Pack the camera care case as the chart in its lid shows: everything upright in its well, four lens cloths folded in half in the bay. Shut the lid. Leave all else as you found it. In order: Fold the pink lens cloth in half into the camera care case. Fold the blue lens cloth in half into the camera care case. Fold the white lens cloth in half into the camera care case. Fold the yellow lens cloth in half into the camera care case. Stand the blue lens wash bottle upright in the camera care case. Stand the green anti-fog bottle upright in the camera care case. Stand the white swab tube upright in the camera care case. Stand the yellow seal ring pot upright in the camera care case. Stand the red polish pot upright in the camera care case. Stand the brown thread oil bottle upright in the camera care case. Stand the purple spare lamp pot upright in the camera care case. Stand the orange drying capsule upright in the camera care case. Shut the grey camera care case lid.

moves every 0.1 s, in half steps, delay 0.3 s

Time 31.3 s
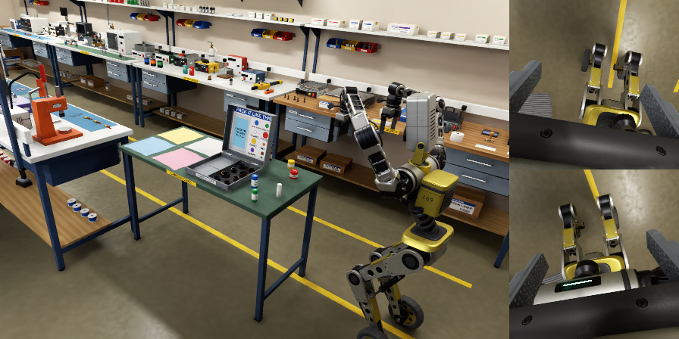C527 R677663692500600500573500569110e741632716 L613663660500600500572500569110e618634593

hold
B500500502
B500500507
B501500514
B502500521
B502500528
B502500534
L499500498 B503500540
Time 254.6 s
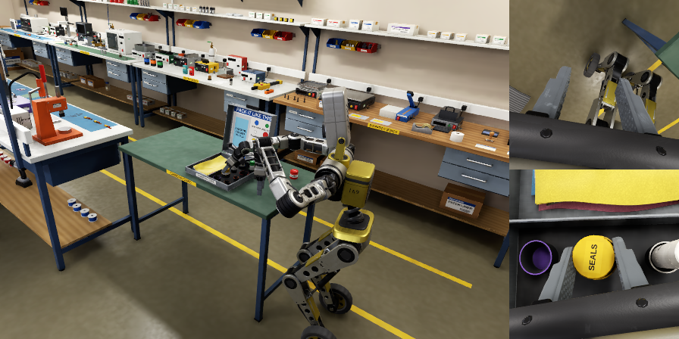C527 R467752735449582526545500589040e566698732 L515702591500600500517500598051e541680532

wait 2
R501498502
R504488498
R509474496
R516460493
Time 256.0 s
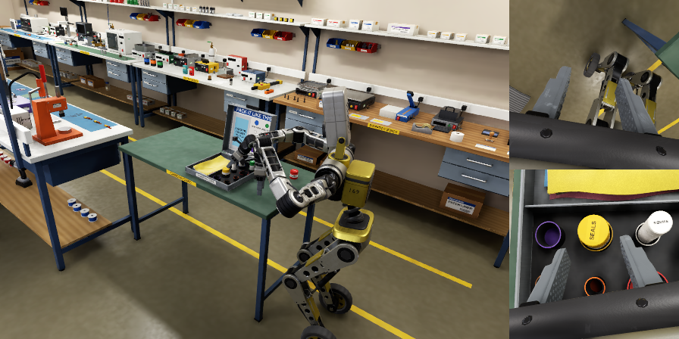C527 R477740730449582524543500590056e573690742 L515702591500600500517500598051e541680532

R600494488496466486500
R600496492496468486500
R595498496498468486503
R590500501499470487500
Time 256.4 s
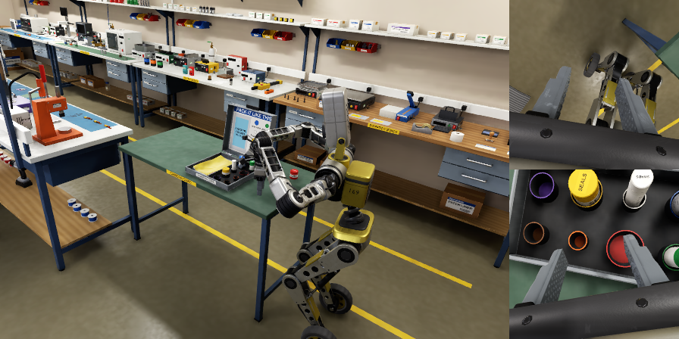C527 R495737727451586513525499597063e586687753 L515702591500600500517500598051e540680532

R589502508501472487500
R591504516501472487500
R596504522501470488500e582498520
R603506528503468488500
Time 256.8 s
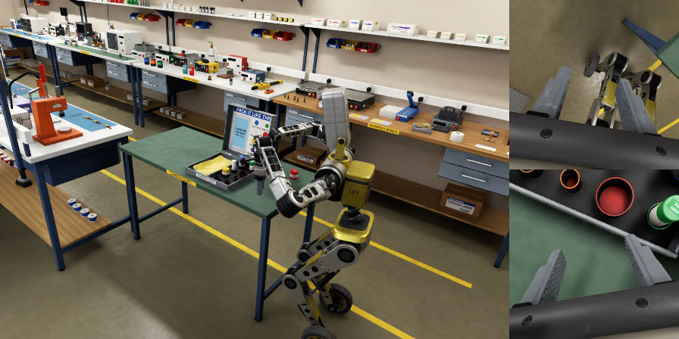C527 R515736726457590501502500600066e601688762 L515702591500600500517500598051e540680532

R604506530503468488503
R601506533503470488500
R600506536503470488500
R594506534503470488500
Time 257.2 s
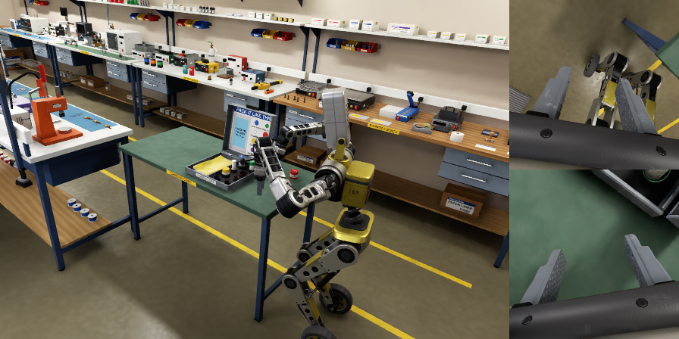C527 R537737730466594494480499598066e620688766 L515702591500600500517500598051e540680532

R587506533502474490500
R573506531503478492500
R560506526503482492500
R542504516501486493500
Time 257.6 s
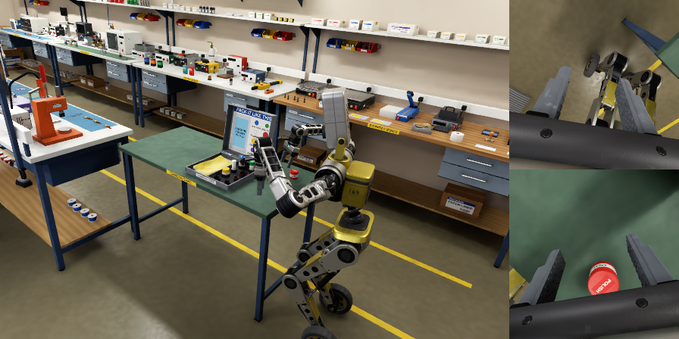C527 R558738738475596490459499591069e639691767 L515702591500600500517500598051e540680532

R527502512500492496500
hold
R503500503
R500500500
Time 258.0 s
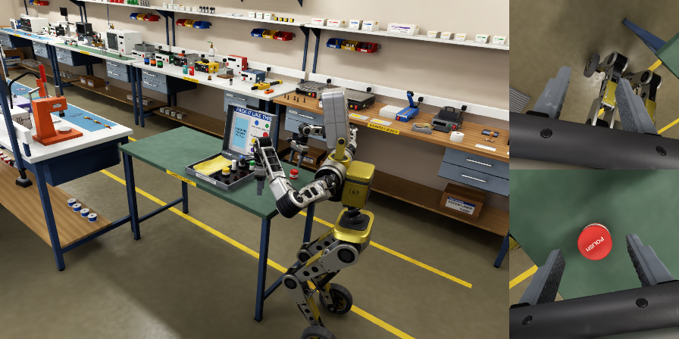C527 R571739743482598488446500584069e652694764 L515702591500600500517500598051e540680532

hold
R500502500
R499510498
R497520499500500500497
R497532497
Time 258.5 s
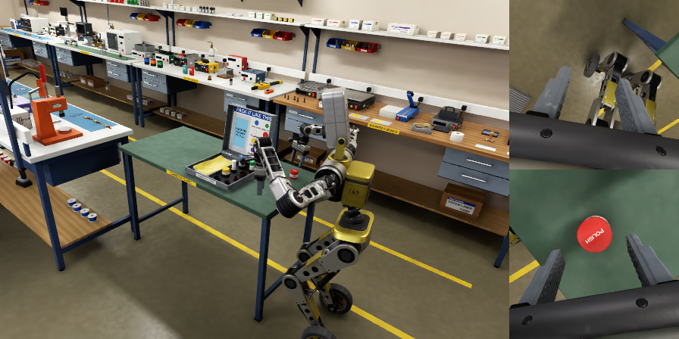C527 R573739744483598488445500584069e653694763 L515702591500600500517500598051e540680532

R494544496
R493548494
R493546494
R496536495
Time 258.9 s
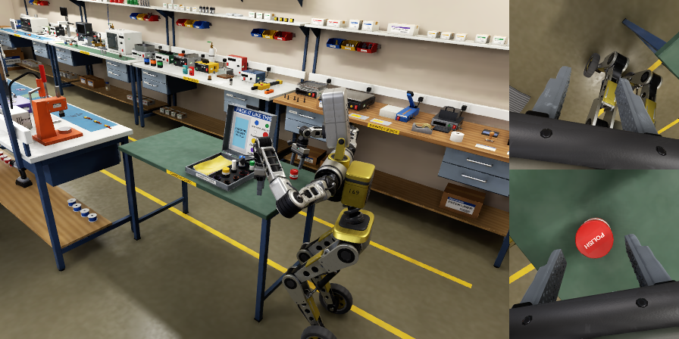C527 R572745743483598488445500584066e653694764 L515702591500600500517500598051e540680532

R497526499502500499497
R499512498
R500504500
R500500500
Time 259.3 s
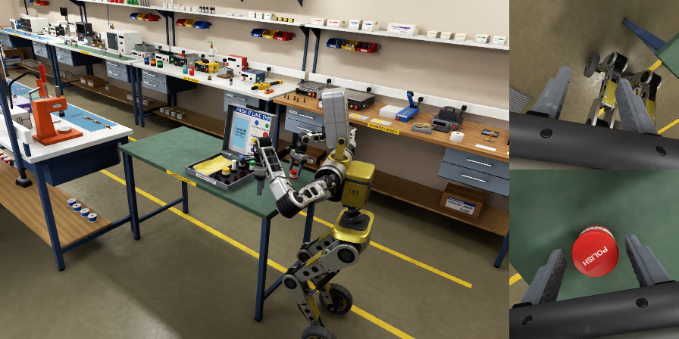C527 R571754742483598488445500584066e651695764 L515702591500600500517500598051e540680532

R500500500498500501473
hold
hold
hold
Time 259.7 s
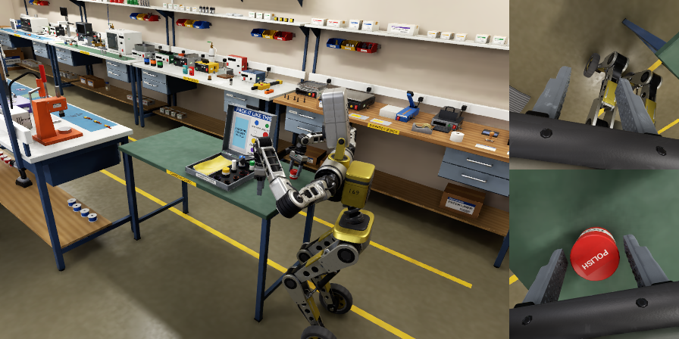C527 R571755742483598489445500584050e650695764 L515702591500600500517500598051e540680532

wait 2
R500490500
R500480500
R500470500
R497466499
R482468490502504499500
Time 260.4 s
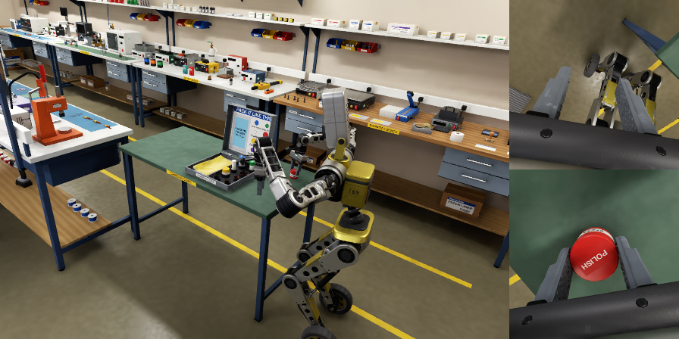C527 R571754742483598488445500584047e651695764 L515702591500600500517500598051e540680532

R462472480500508500500e454488510
R436476465500514500500e423480515
R415480457500520500500e397478514
R404484458501524502500e389480507
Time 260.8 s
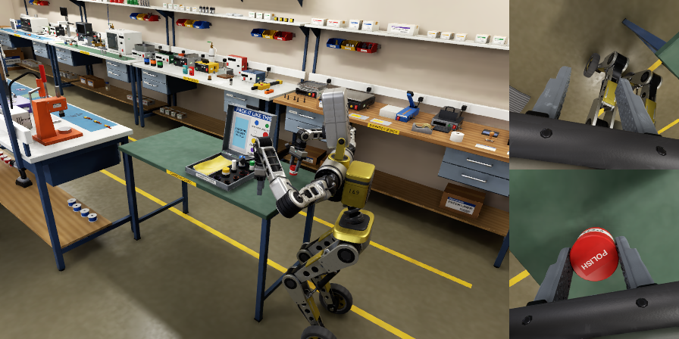C527 R570748741483598489446500584047e649694765 L515702591500600500517500598051e540680532

R404486462501524502500
R401488470500524500500
R395492477498524501500
R393494483499526503500
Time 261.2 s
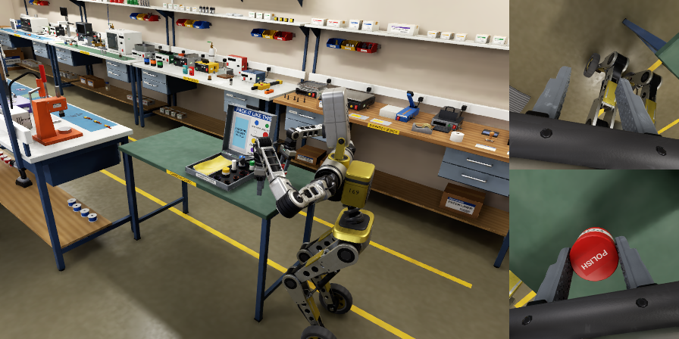C527 R550743732481598492461500592047e629690767 L515702591500600500517500598051e540680532

R395494491501524502500
R403494500501520502500e421490466
R415498510501516502500e434492466
R422502522501512502500e444500468
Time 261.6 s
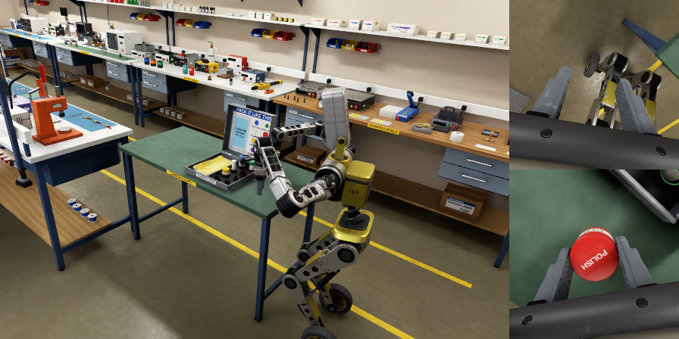C527 R527741727480598495479500598047e605688763 L515702591500600500517500598051e540680532

R427508529501508502500e448506469
R433512531501508502500
R440514532501506502500
R452510526501504502500
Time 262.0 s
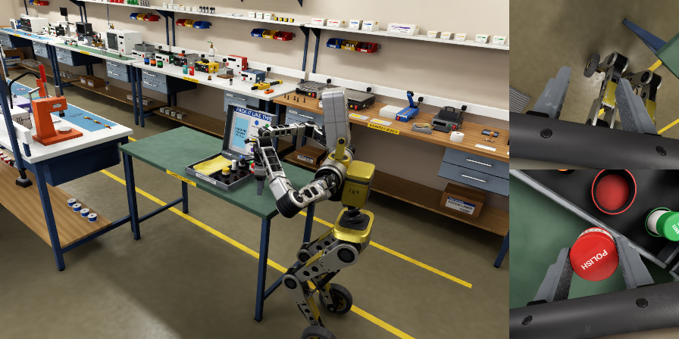C527 R511741729480598498489500599047e589687756 L515702591500600500517500598051e541680532

R469508519
R485504511
R496500506500500500500
R499500503
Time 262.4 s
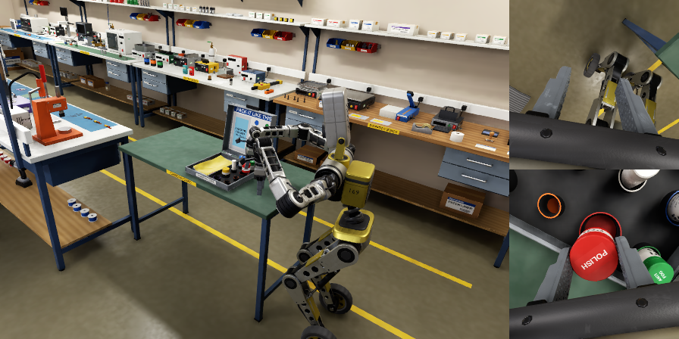C527 R497744735479598499494500600047e580689749 L515702591500600500517500598051e540680532

hold
hold
R501502502
R499504503
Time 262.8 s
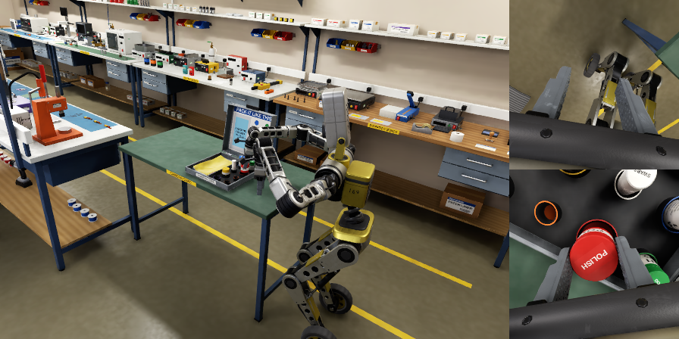C527 R496744736479598499494500600047e578690747 L515702591500600500517500598051e541680532

R499508503
R498512501
R498516501
R500518500
R500522500
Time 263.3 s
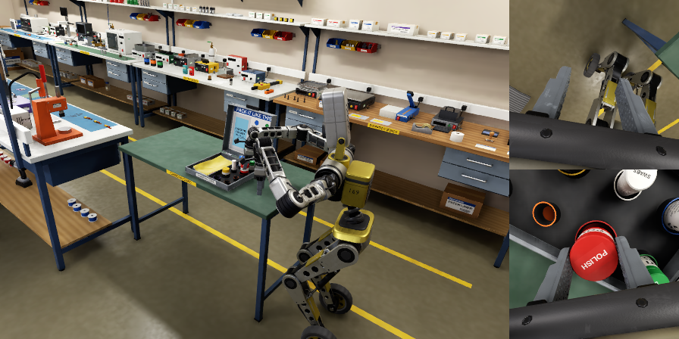C527 R495745736479598499494500600047e578690747 L515702591500600500517500598051e541680532

R500524500
R500520500
R500514500
hold
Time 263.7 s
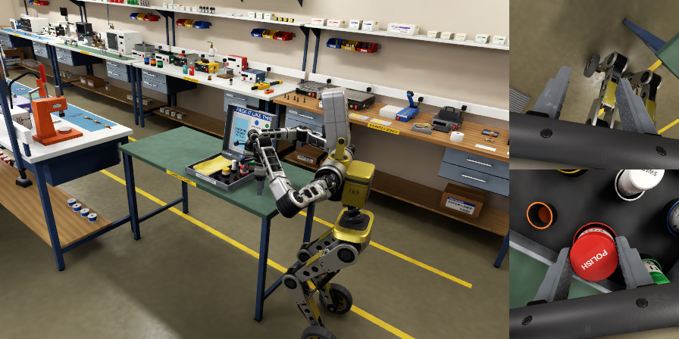C527 R495749737479598499494500600047e578692747 L515702591500600500517500598051e541680532

hold
hold
R500500500500500500512
hold
